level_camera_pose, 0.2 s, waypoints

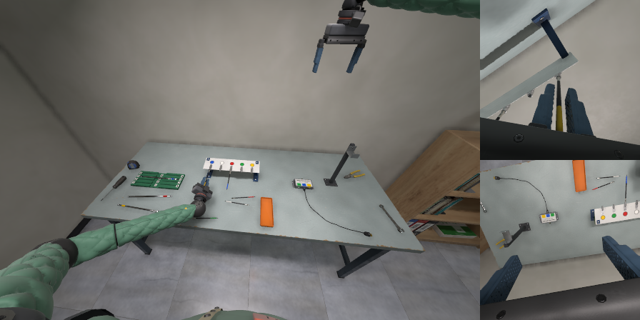R 328 139 638, 0 100 0, -100 0 4, 110. L -214 762 660, 5 6 100, -70 -71 8, 16. Camera 880, 0 67 74, 100 0 0
R582535409500600500400500504110 L447690415505506600430429508016

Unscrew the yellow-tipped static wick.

R582535409500600500400500505110 L447690415502502600477403503016
